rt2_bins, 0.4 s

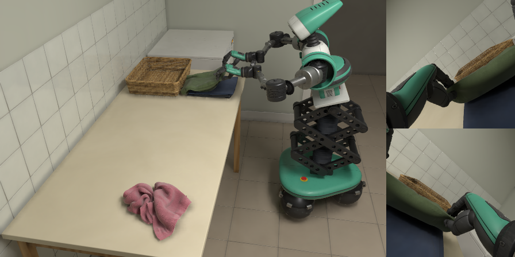R 611 -102 116, 74 -2 -67, 67 -2 74, 5, tips 16 31 123, 22 51 126, 4 50 127, -13 47 122, -28 49 110. L 619 105 119, 75 0 -66, -66 2 -75, 4, tips 15 -30 124, 21 -49 125, 5 -50 127, -13 -49 123, -28 -87 110. Base. Camera 336 2186 1046, 18 -84 -52, -98 -19 -4

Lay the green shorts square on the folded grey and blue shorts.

0 118 128 121 128 128 128 255 128 128 128 128 128 128 128 128 128 128 128 128 128 128 128 118 128 120 128 128 128 255 128 128 128 128 128 128 128 128 128 128 128 128 128 128 128 128 128 128
